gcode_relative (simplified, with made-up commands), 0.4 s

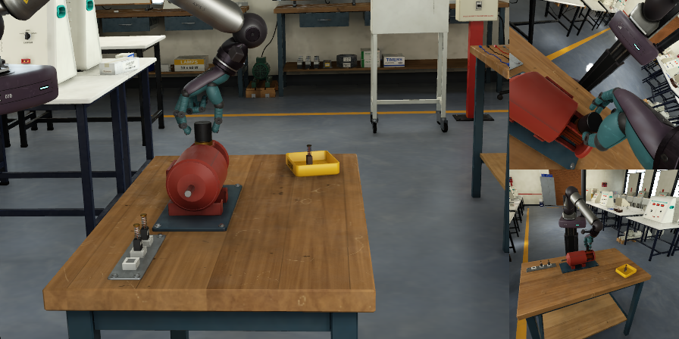R 498 186 161, 0 0 -100, -92 -40 0, 45, tips 15 16 124, 24 77 126, 6 77 125, -10 40 66, -22 39 60. Base. Camera 1358 -1442 531, -40 88 -25, 91 40 -3

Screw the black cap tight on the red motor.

G91 G1 X-0.1 Y-0.3 Z0.3 A0.1 B0.0 C0.3 S45.1
